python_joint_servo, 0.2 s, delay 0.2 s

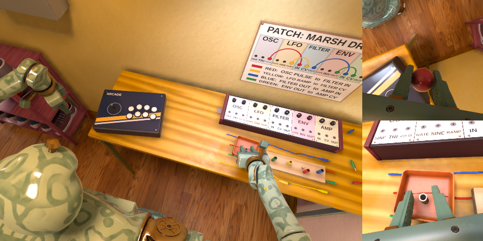R joints 48 97 -63 116 -128 24 25, 497 -459 41, 70 12 -70, 18 -98 1, 32. L joints 97 61 -70 116 -135 134 148, 451 291 164, -1 0 -100, 61 79 -1, 32. Torso joints 241. Base. Camera 141 -281 897, 44 13 -89, 24 -97 -2
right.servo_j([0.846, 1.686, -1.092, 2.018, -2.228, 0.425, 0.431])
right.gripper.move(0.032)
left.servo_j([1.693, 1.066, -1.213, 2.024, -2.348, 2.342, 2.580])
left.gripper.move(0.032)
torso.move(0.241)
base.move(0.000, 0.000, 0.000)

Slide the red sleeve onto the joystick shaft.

right.servo_j([0.929, 1.832, -1.111, 2.001, -1.894, 0.417, 0.199])
left.gripper.move(0.000)
